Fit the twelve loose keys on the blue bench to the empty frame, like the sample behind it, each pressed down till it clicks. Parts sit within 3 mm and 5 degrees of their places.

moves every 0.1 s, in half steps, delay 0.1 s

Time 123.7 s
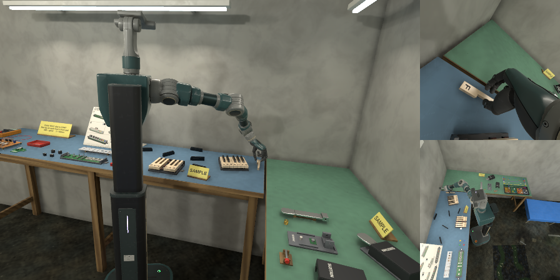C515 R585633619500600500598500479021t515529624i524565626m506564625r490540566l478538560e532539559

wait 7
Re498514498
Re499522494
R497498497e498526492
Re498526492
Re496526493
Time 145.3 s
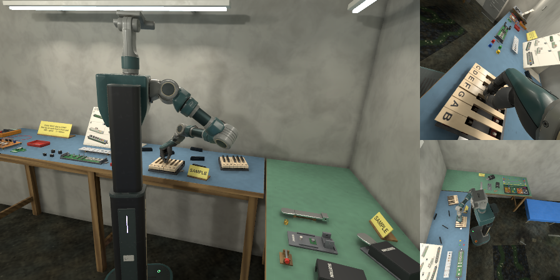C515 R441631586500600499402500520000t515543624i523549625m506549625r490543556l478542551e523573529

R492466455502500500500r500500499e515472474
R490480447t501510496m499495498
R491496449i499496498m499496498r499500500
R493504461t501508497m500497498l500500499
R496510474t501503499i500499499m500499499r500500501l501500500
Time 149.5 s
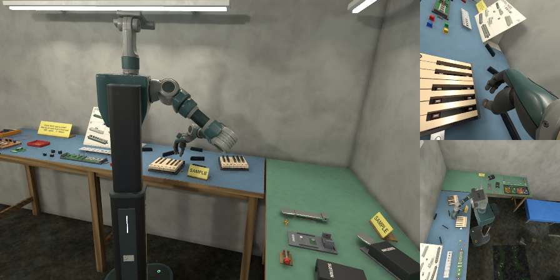C515 R459627609489599511434484574021t515529624i524565625m506565625r490541565l478539558e519576516

R557500612513558505500r500499501l501500501
R556498613513558505500
R556498613515560503500
R555498611515558501500
R552498607514556499500
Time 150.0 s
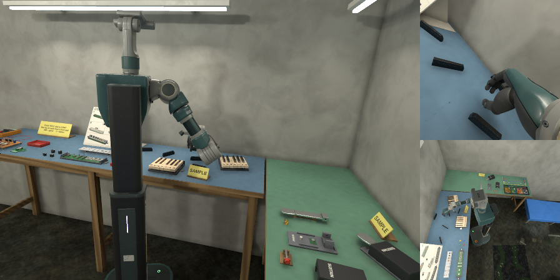C515 R474627638493596527479472594021t515529624i524565625m506565625r490540566l479539559e501595523

R549498602514552497500
R543498591514548497500
R535496576512540497500
R528496561509532496500
R520500545505524497500
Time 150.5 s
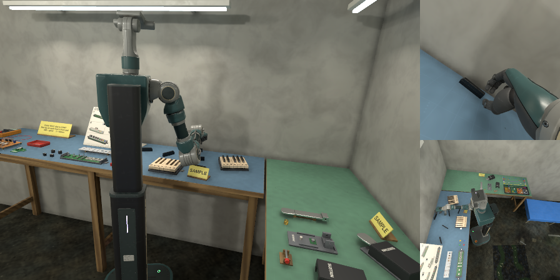C515 R487627663506593537519463591021t515529624i524565625m506565625r490540566l479539559e477606542

R513510530503516497500
R506516517503510497500e488498519
R502516508e504496507
R500512500e511496502
Re506498501
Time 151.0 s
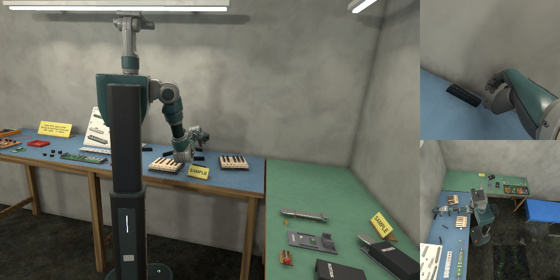C515 R491629671513591538530459586021t515529624i524565625m506565625r490540566l479539559e470606549

hold
hold
R498498498
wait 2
R479502507500502500500
R460506513e485500516
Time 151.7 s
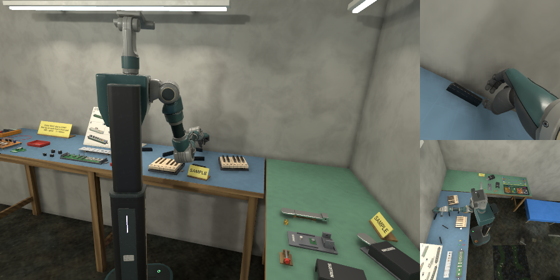C515 R491631671513591539530459586021t515529624i524565625m506565625r490540566l479539559e471606549

R449514517e492498518
R454520516e500496516
R468524511e499498513
R480526504e502498508
R492522500e503498503
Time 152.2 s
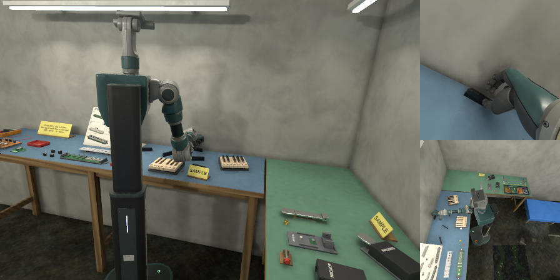C515 R481636675514591538531459586021t515529624i524565625m506565625r490540566l479539559e468606552

R496518499
R500512498
R500506498
hold
hold
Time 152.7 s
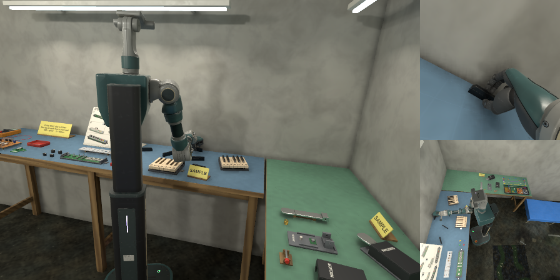C515 R480639675513591539531459586021t515529624i524565625m506565625r490540566l479539559e468606552

Rt500505500i500496500m500495500
hold
Rt500505500i500495500m500495500
Rt500505500i500495500m500495500
Rt500501500i500495500m500495500
R498500498t500502499i500499499m500499499
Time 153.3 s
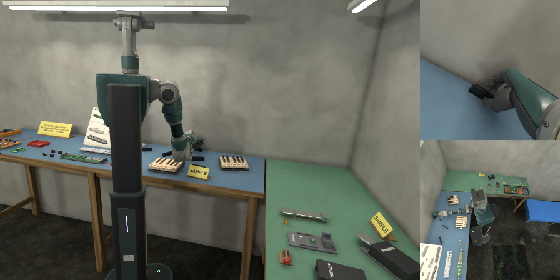C515 R480639675513591539531459586012t515533625i524560625m506560626r490540566l479539559e468606552

Rt500507498i499499499m500498498r500500499l500500499
Rt501510497i499499499r500500497l500500497
R499498496496500501500m500497499
R499496494490500502500t501507498i499497499r500500497
R496494493481500506500r500500497l501500498
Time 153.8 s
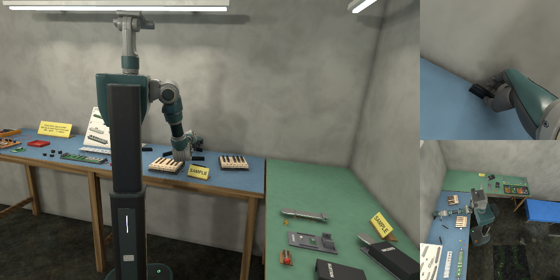C515 R480639675513592537531461587010t515535624i524560625m507560625r490540563l479539557e468606553

R495494489474500510500r500500497l501501498
R493494487470500511500
R495498485470500511500r500501497l500500498
R494498489477500509500
R496500493485500505500i500497499l500501498
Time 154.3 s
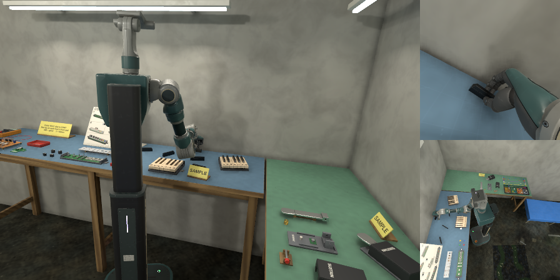C515 R479639672505599515533484593009t515535624i523560625m507559625r491540560l479540554e472603558

R499500494492500502500
Rt500506498r499501499l500501499
hold
hold
hold
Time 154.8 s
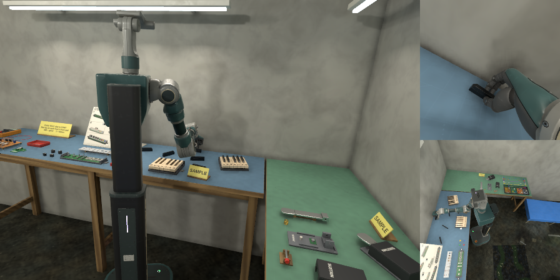C515 R479639671503599510534489594009t515535624i524559625m507559625r490541558l479541552e472602560

hold
hold
hold
R499498496
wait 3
Rt500503499i500499500m500498499
Rt500501500i500499500m500499500
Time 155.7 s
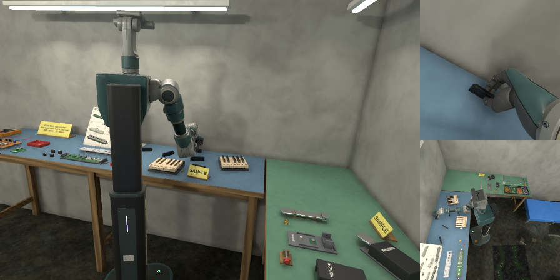C515 R479639671504599510534489594009t515535624i524559625m507559625r490541558l479541552e472602560

Rt500499500i500501500m500501500
Rt500498500i500502500m500502500
Rt500498500i500503500m500503500
Rt500497500i500503500m500503500
Rt500495500i500504500m500506500r500500502l500499502
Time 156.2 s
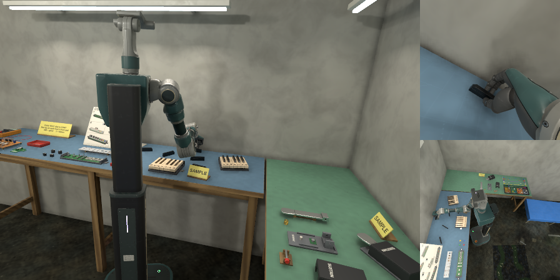C515 R479639671504599510534489594014t515532624i524562625m507561625r490541558l479541552e472602560

Rr500499504l501498503
Ri500503500l500499505
hold
R500496498r500500502l500500504
R500488498r500500502l500500502
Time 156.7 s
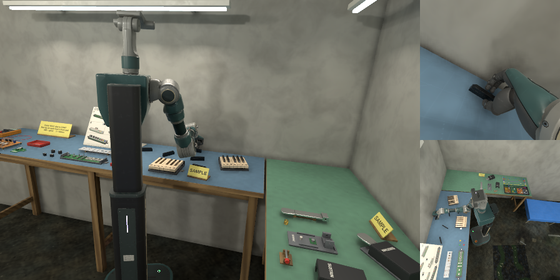C515 R479639671504599510534489594023t515528624i524566625m507567625r490540562l478540557e472602560

R500480498r500500502
R498474498r500500502l501500501
R501468496498500500500t500502500i500501500r500500502
R508460492496500501500t500506499i500499500m499497499r500500501l501500499
R523466483492500502500t500501500i500501500m499500500r500500501l500499500
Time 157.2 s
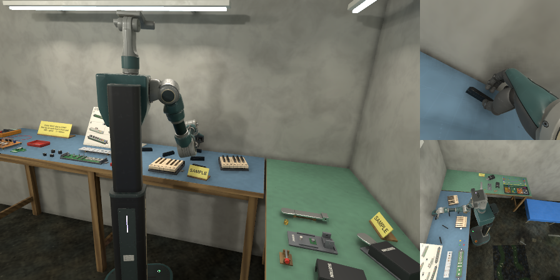C515 R480634670503600509534490594023t515528624i524566625m507566625r490540565l479539560e473602561

R538480475491500504500t500504499i500498500m500498500r500500499l500500499
R544494476489500505500t500498501i500499501m500500501r500500501l500500501
R542498485489500505500t500501500i499500500m500499500
R530500496t500497500i500499500
R516504500496500501500t500498500
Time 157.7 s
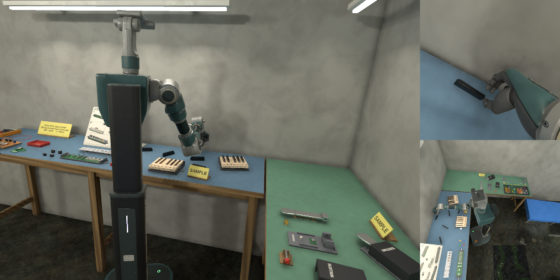C515 R489630666500600501534499594019t515531624i523565625m506565625r490540566l479539560e479600561

R506506499
hold
hold
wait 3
R480502504
R462506513
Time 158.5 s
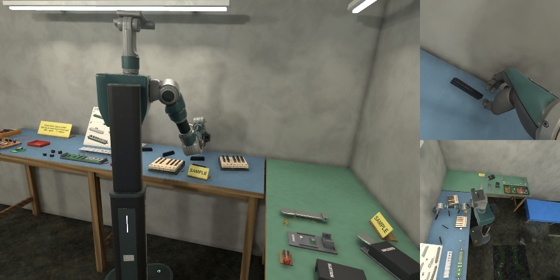C515 R490631666500600500534500594021t515529624i524564625m506565625r490540566l479539560e480599562

R449510517500502500500
R449514519500504500500
R460518513
R477520507t500503500i500498500m500498500
R490516500t500505500i500496500m500496500
